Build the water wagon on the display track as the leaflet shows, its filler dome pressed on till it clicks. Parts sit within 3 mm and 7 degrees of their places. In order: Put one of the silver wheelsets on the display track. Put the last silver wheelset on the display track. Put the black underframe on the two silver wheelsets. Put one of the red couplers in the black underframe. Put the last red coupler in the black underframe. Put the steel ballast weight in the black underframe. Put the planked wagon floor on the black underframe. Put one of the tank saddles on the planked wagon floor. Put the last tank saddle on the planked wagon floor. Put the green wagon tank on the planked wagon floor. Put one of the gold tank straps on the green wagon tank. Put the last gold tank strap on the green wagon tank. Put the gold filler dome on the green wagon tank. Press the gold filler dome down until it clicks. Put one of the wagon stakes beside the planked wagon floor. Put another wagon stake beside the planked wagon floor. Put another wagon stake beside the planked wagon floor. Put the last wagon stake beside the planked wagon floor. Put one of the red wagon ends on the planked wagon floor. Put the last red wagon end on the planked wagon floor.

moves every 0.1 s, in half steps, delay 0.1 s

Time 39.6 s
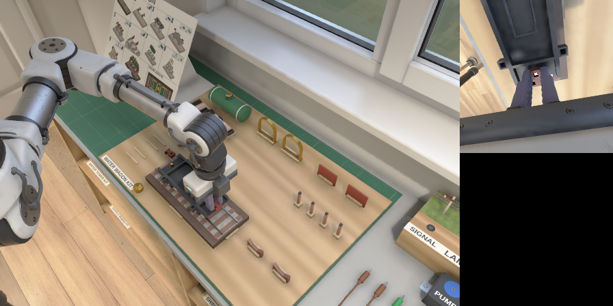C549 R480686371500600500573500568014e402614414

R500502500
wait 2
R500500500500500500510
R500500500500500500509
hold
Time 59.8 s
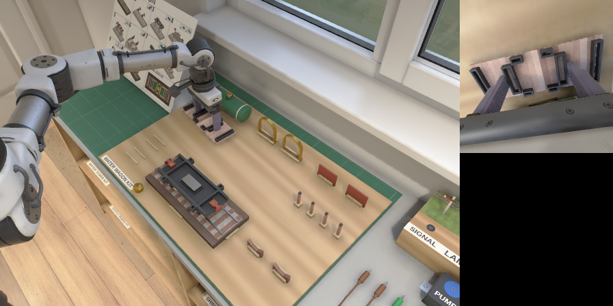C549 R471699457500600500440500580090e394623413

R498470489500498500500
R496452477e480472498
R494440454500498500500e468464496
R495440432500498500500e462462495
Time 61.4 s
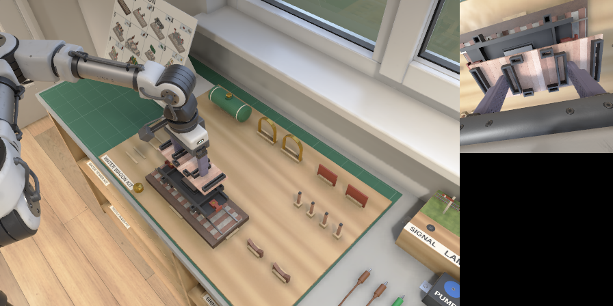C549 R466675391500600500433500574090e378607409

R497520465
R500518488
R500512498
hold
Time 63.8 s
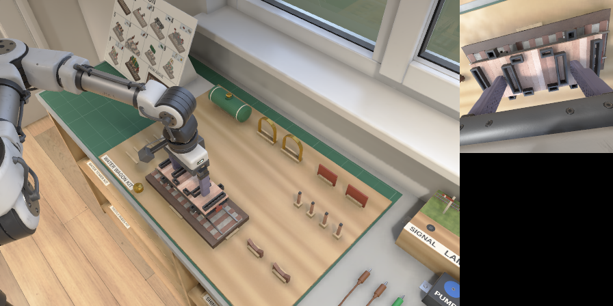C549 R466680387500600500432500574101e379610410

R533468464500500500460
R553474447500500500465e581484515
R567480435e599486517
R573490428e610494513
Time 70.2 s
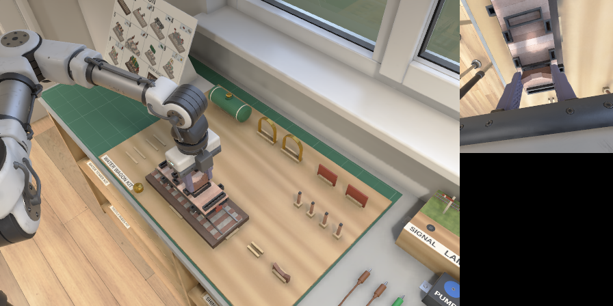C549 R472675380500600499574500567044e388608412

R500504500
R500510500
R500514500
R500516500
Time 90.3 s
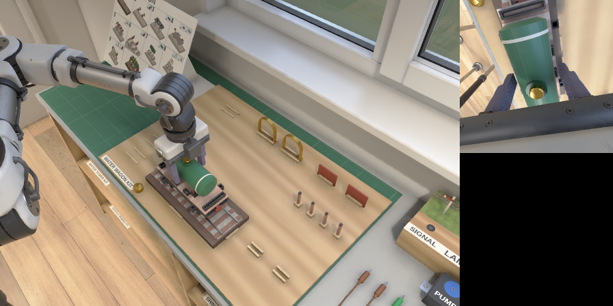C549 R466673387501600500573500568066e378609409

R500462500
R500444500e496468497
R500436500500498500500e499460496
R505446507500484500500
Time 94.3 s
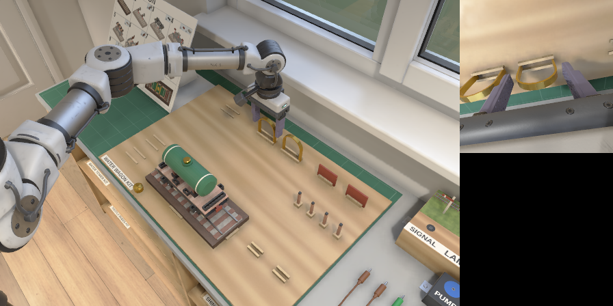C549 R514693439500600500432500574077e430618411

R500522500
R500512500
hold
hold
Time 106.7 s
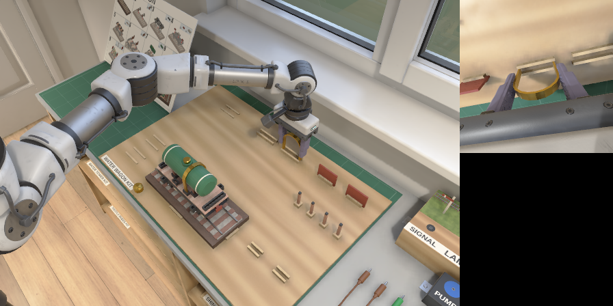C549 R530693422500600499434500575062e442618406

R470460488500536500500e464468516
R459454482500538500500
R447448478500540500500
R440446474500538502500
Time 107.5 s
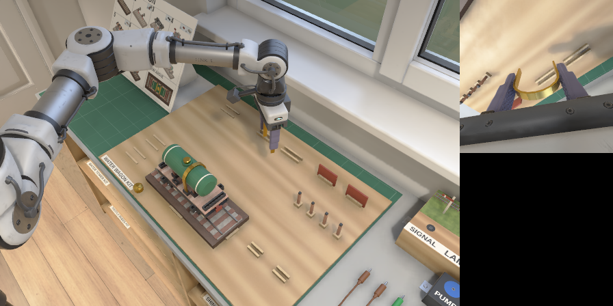C549 R510672412500600500481500598062e418604413

R423444467500538500500e422470504
R423446467500538500500e425472500
R423448467500538502500e427474496
R425452467498536502500e432476493
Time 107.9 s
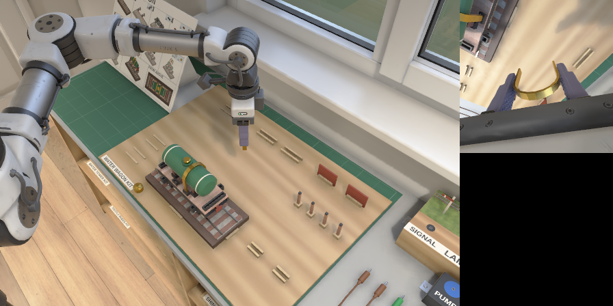C549 R495661406501600500508500600062e403598413

R425458467498536502500e430480491
R427462468500538502500
R428468470500538502500
R432474471500538502500
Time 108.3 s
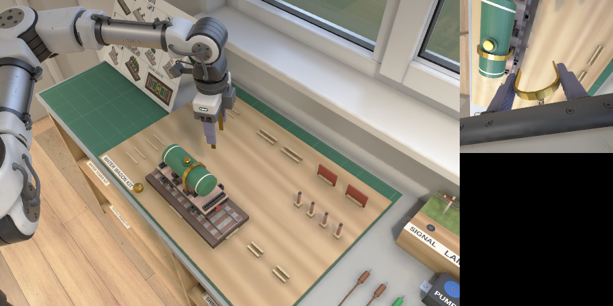C549 R479652399500600500534500594062e388595410

R438486474498538500500
R444496475498538500500e443510487
R451512479500536502500e455512489
R461526482500536502500e467518492
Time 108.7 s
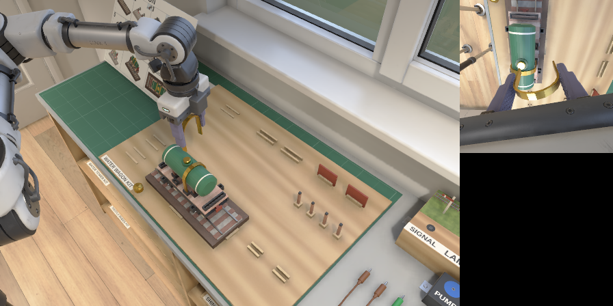C549 R466650392500600500561500579062e377597407

R476544489500530502500e478530498
R487554495500524500500e488532500
R494544499500514500500
R498528500
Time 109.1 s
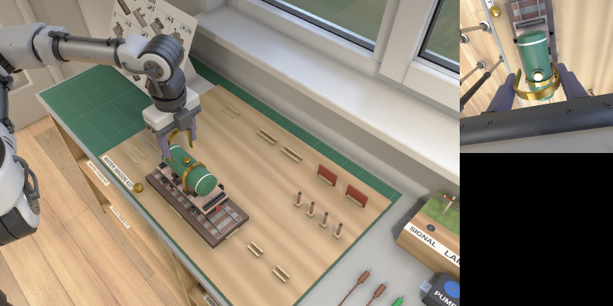C549 R462659391499600500574500568062e374603407

R500512500
hold
hold
R502506500
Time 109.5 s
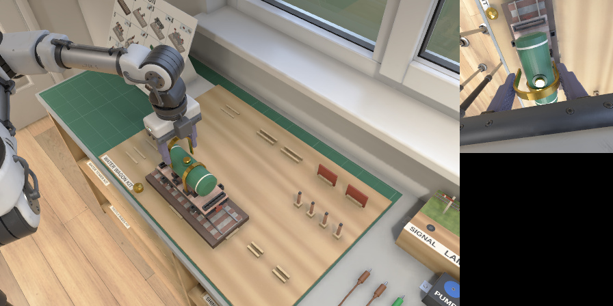C549 R462661391499600500574500567062e374604407

R502514500
R502524500
R500530502
R500534500
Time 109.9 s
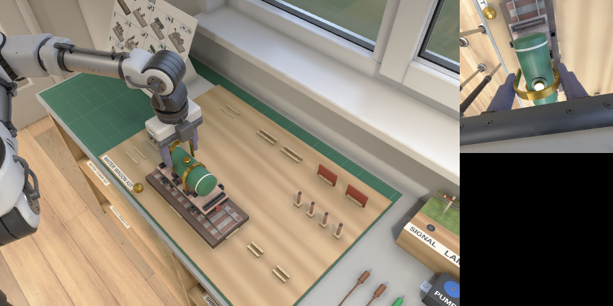C549 R462665391499600500574501567062e374606408

R500534500
R500532500
R500530500
R500524500e502506500
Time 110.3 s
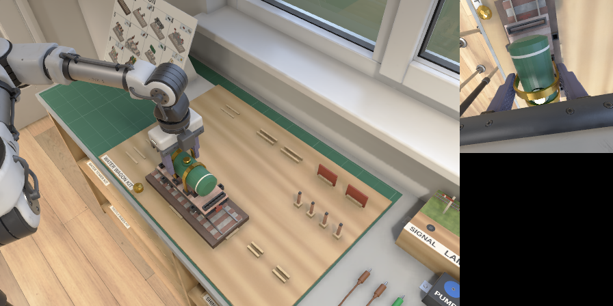C549 R462672391499600500574501567062e374610408

R500520500
R500514500
R500512500
hold
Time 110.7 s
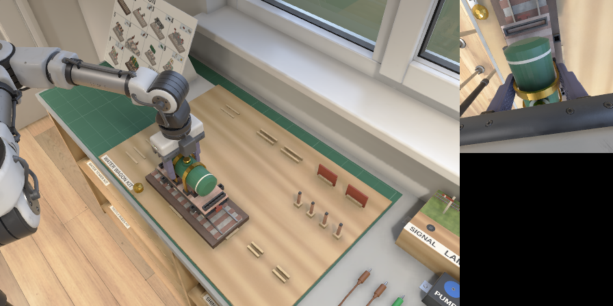C549 R462676391499600500574501567062e374611408

hold
hold
R500500500500500500511
hold
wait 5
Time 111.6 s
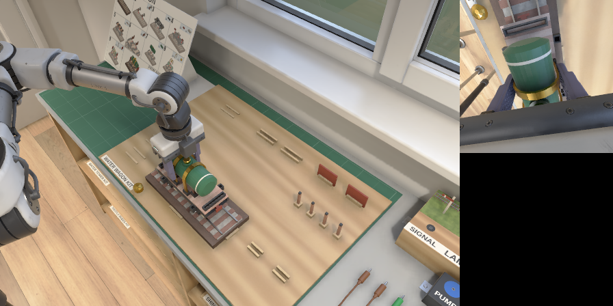C549 R462676391499600500574501567066e374611408

hold
R500490500
R500470500
R498448500
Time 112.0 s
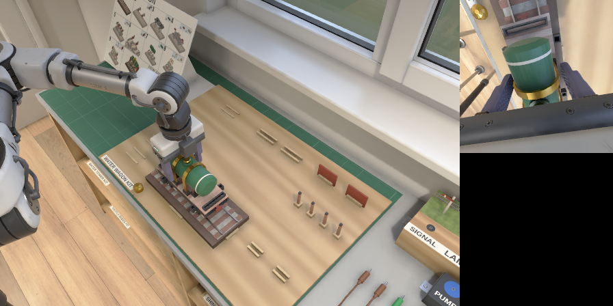C549 R462675391499600500574501567073e374610408

R498432500
R494428501500492500466e491460494
R485430503500476500500e484456489
R473446505500464500500
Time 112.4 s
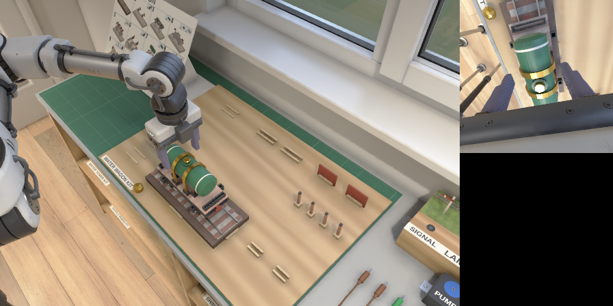C549 R461661391500600500571500570073e372602407

R460468505500462500500
R450490507500462500500
R443506510500462500500
R439522509500462500500e432506463
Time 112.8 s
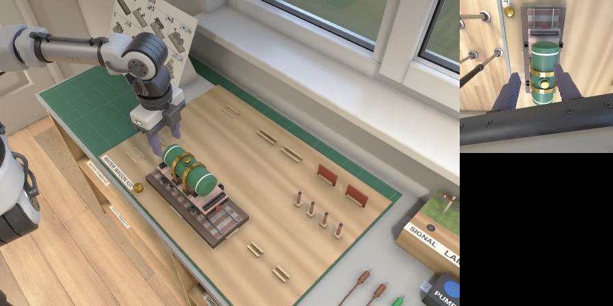C549 R453655392500600500549500587039e362601401

R437534510500462500500e431510458
R435546510500462500500
R437558510500462500500
R441572509500462500500
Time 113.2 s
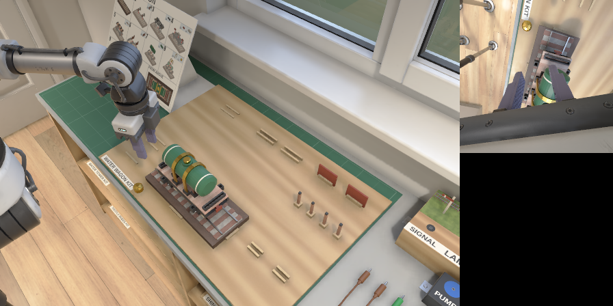C549 R440663394500600500524500597039e348605392

R448586508500462500500
R456592506500466500500e464540467
R469590504500470500500
R481576503500476500500
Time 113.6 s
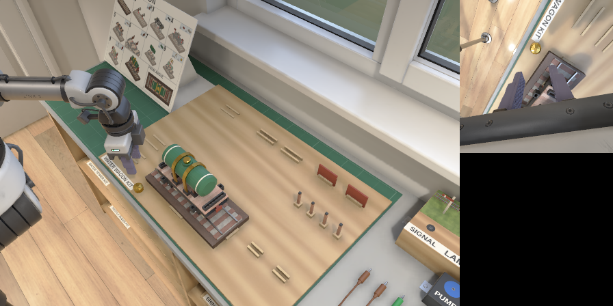C549 R429681395500600500499500600039e340614385

R492562500500484500500
R496540501500490500500
R498518500
hold
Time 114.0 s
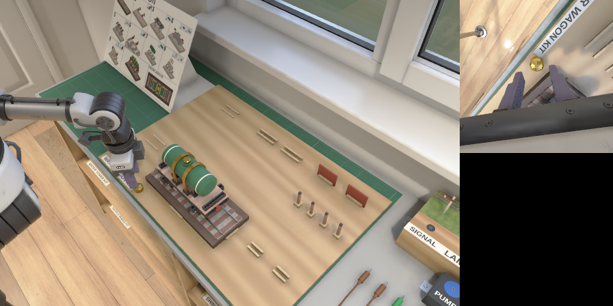C549 R428692396501600500487500599039e339619383

hold
R500500500
R500510500
R500526500
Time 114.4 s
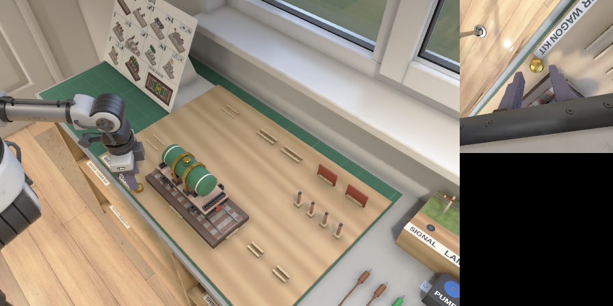C549 R428693396500600500487500599039e339619383

R500534500
R500534500
R502526500
R500520500
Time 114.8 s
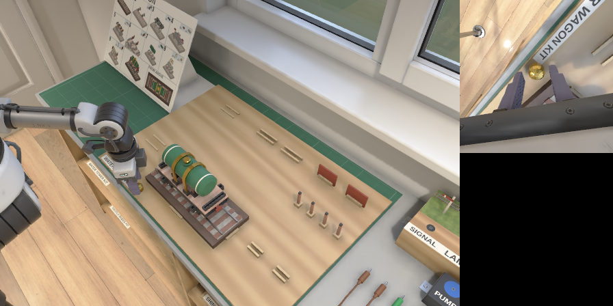C549 R428699396500600500488500599039e340623383

R500512500
R500506500
hold
hold
R500500500502500500482
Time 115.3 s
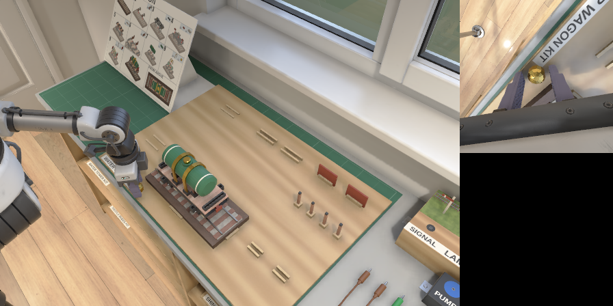C549 R428701396500600500488500599039e340624384

hold
hold
hold
hold
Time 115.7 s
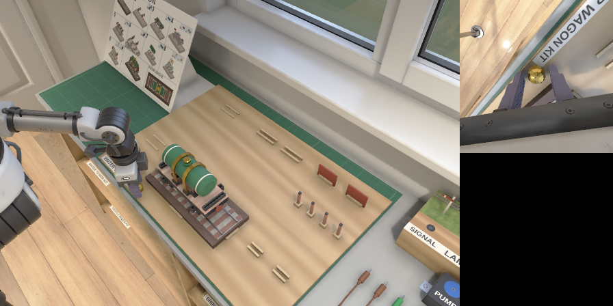C549 R428701396500600501488499599027e340624384

hold
hold
R500500500500500500496
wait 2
R500496500
R500488500
R500464500500504500500
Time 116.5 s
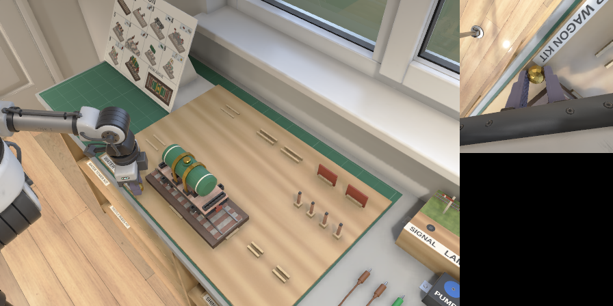C549 R428700396500600501488499599025e340624384

R502438498500508500500e497460504
R509412498500514500500e504446509
R515396495498520500500e508442514
R528390493498526500500
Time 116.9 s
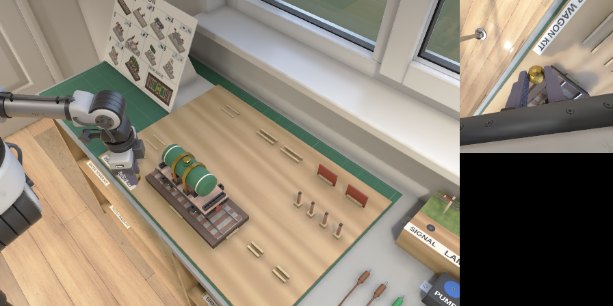C549 R429683395500600501497499600025e340614385

R540392491500532500500
R555402488500536500500
R564412484500538500500e562450546
R570428483500540500500
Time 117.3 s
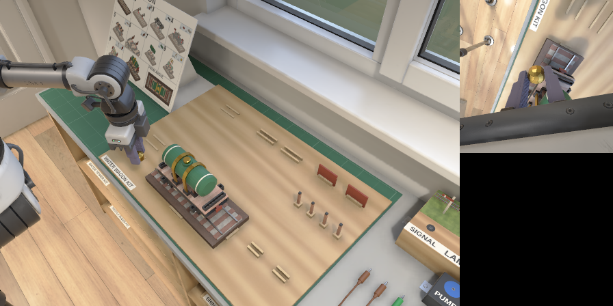C549 R441661393500600501524499597025e349603393

R575442482500540500500
R575460482498540500500
R572474483498542500500
R568490484500542500500
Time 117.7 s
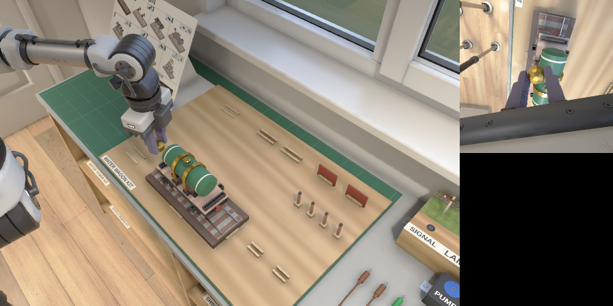C549 R454653390500600500548500588025e365599403

R562502485500540498500e570498530
R549518489500540498500
R534528492500536500500
R517530495500524500500
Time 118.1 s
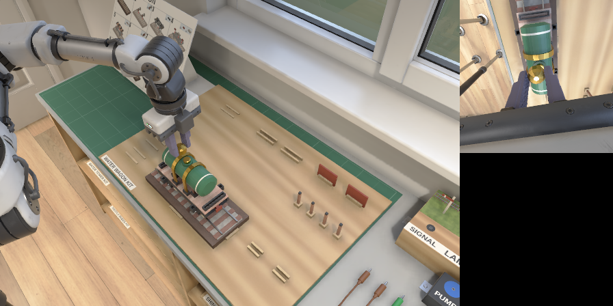C549 R465656387500600500571500571025e377601408

R506522499
R500512500
hold
hold
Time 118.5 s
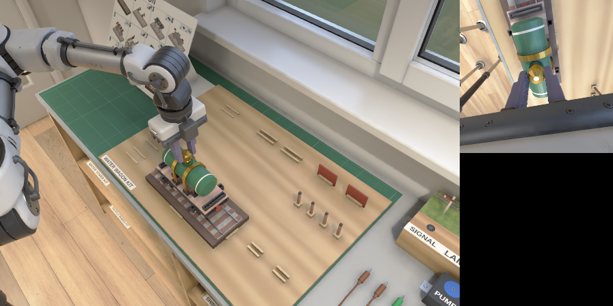C549 R466659387501600500574499568025e378603409

hold
R500502500
R500506500
R500510500
R500512500
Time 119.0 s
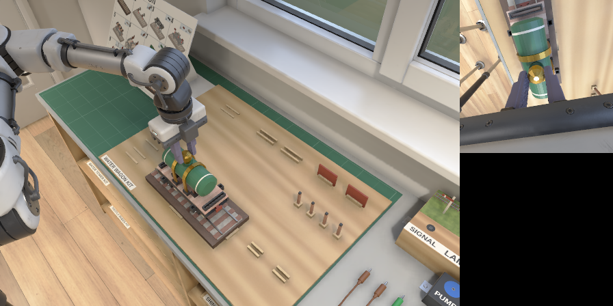C549 R466661387501600500574500568025e378603409

R500512500
R500510500
hold
hold
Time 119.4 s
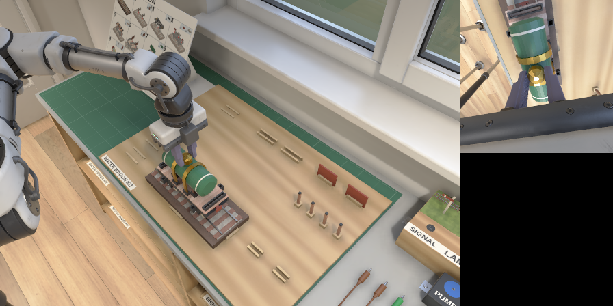C549 R466662387501600500574499568025e378605409

R500500500
hold
R500500500500498500510
R500500500500498500508
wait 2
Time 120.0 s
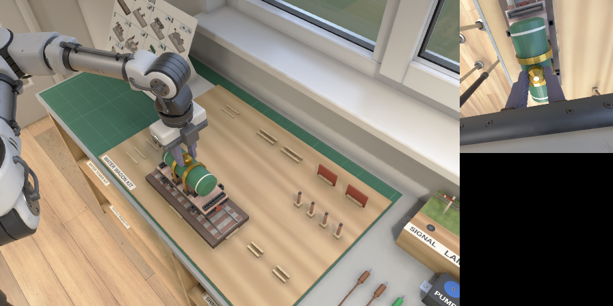C549 R466662387501600500573499568025e378605409

hold
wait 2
R500492500
R500484500
R500478500
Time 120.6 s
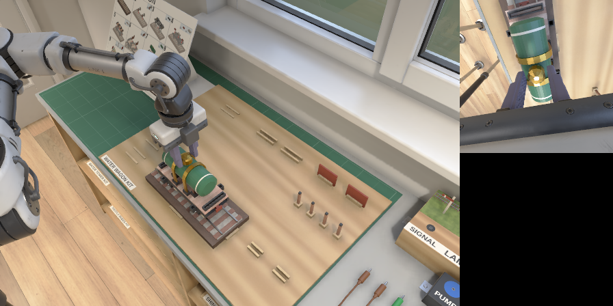C549 R466661387501600500573500568033e378604409

R500480498
R500488498
R500496500
hold
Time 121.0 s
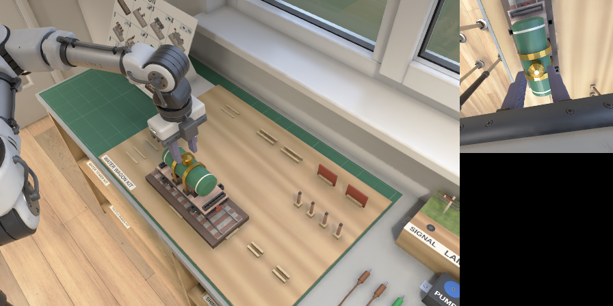C549 R466658387501600500573499568033e378603409

R500500500498502500467
R500500500
R500500500500500500500
hold
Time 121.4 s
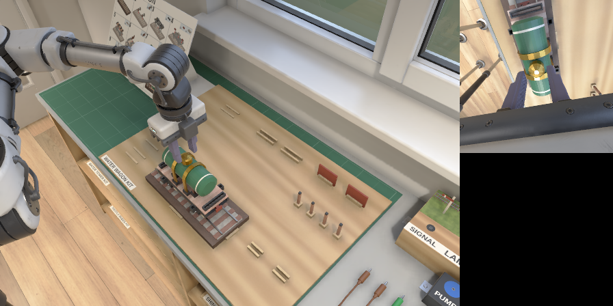C549 R466658387501600499573500568018e378603409

hold
hold
hold
R500506500e498498500
R500512500e498498500
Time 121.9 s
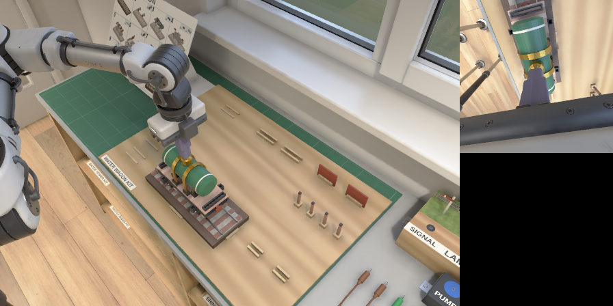C549 R466658387501600500573500568000e378603409

R500516502
R500520500
R500526500
R500530500
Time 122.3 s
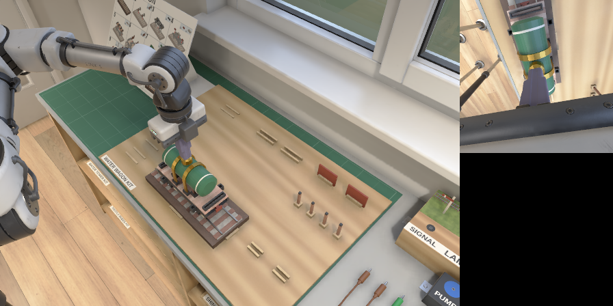C549 R466659387501600500573499568000e378603409

R500534500
R500538500
hold
hold
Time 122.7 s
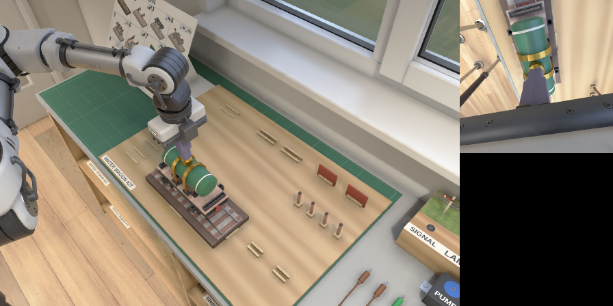C549 R466660387502600500573498568000e378603409

R500528500
R500514500
R500500500
R500484500
R500472500
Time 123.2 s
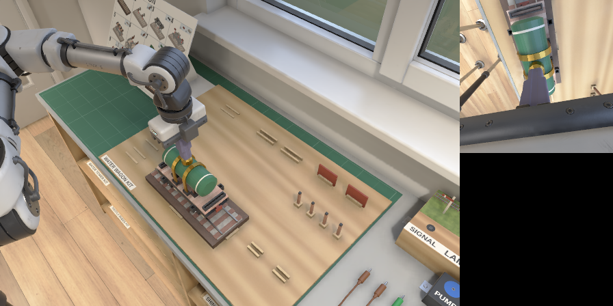C549 R466659387501600500573500568000e378603409

R498466500e501478496
R500478500
hold
hold
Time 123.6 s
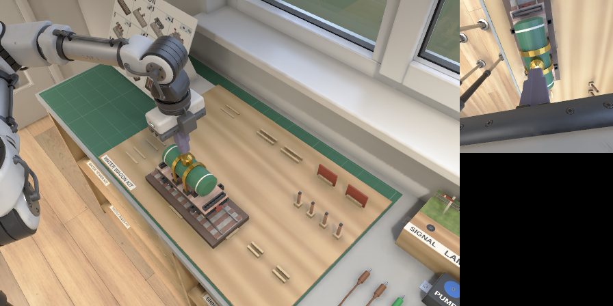C549 R466654387501600500573500568000e378600408

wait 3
R500502500
hold
R500502500
hold
hold
R511500498500516500500
R523500494500532500520
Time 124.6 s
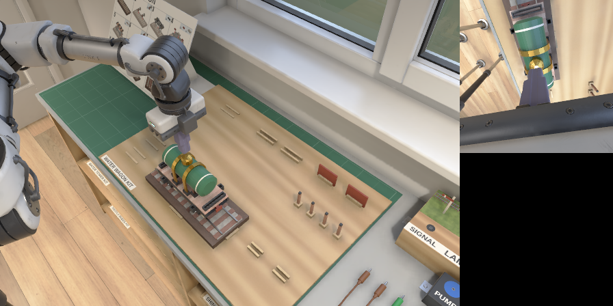C549 R466654387501600500574500567000e379600409

R539504489500540500500
R552510483500540500500
R565516482500540500500e572502516
R573520479502540500500
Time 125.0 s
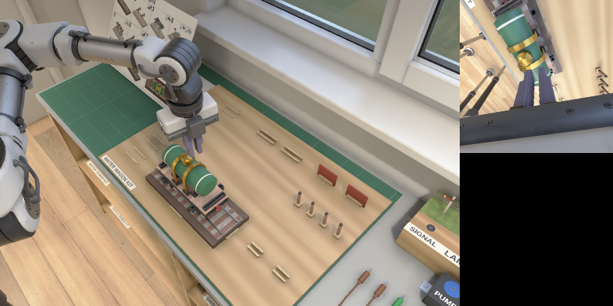C549 R475655384501600499590500544020e391602412

R577522478502540500500
R582526477500540500500
R586528476500538498500
R590530474500538498500e594516496
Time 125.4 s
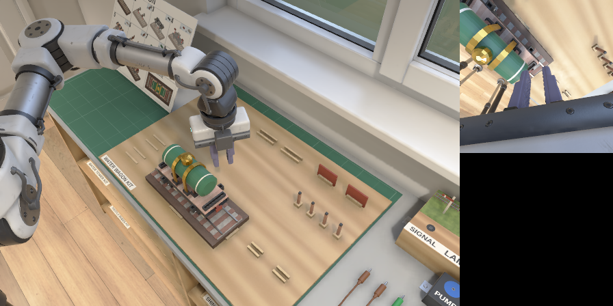C549 R491660380500600500599500517020e410605413

R590530474500540500500e596512490
R592532477500540500500e592514485
R592534475500540498500e589518480
R590534474500540498500
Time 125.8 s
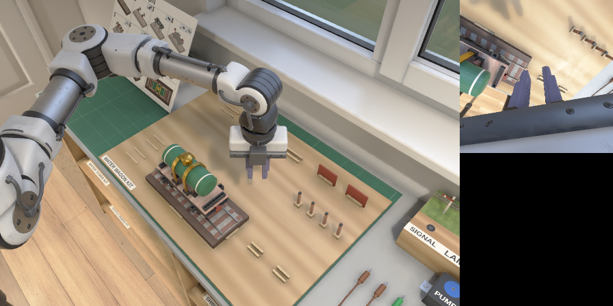C549 R510667375500600500599500489020e430608411

R588532476500540498500
R586532478500538498500
R581534479500538498500e576520466
R575534478500540500500e568514464
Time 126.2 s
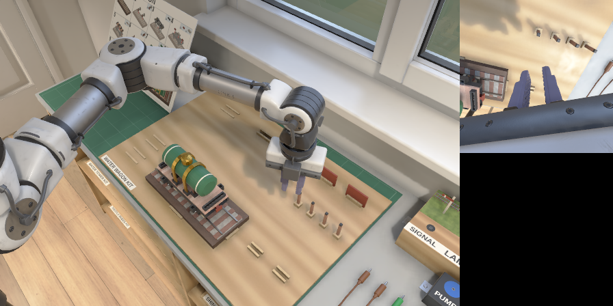C549 R528674371500600500592500461020e447613404

R569532481500540500500e560516465
R558530485500540498500e549516469
R545528488500538498500e537512475
R532524492500536498500
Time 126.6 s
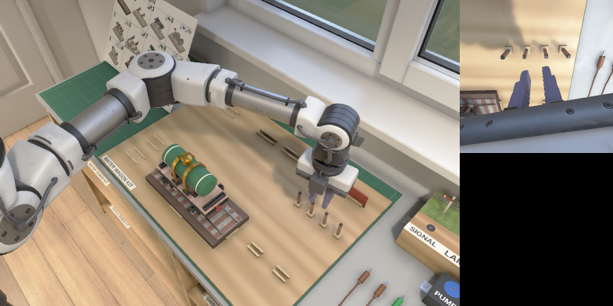C549 R542680367500600500577500437020e458616398

R517516495500524500500
hold
hold
hold
